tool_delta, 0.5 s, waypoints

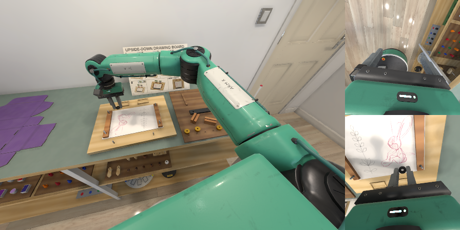R -288 400 454, 1 100 -1, -97 1 -25, 21. L -610 443 -182, 1 100 0, -21 0 98, 110. Base. Head -23 46. Camera 486, 0 72 70, 100 0 0

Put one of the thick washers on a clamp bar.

R484562507500499500479 L500500500500500500500 B500500500
